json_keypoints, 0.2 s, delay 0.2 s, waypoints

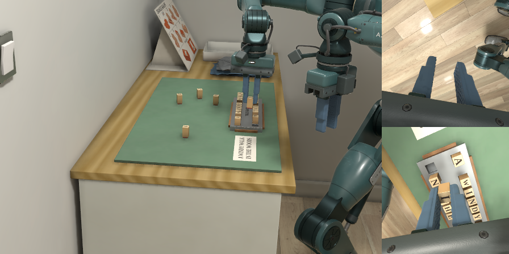R 277 -333 89, 1 0 -100, 56 -83 1, 15. L 414 6 149, 0 1 -100, -100 1 0, 27. Base. Camera 1353 629 562, -62 -69 -36, -75 66 2
{"right": {"points": [276.5, -332.4, 209.1, 267.5, -318.5, 89.0, 287.0, -347.5, 89.3]}, "left": {"points": [413.5, 4.9, 268.9, 390.5, 6.3, 148.9, 437.4, 5.6, 149.0]}, "base": [0.0, 0.0, 0.000]}

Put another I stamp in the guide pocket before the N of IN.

{"right": {"points": [282.3, -307.6, 199.1, 273.0, -294.7, 79.1, 294.1, -318.7, 79.2]}, "left": {"points": [413.4, 5.2, 268.9, 390.3, 6.5, 148.8, 437.2, 5.9, 149.0]}}
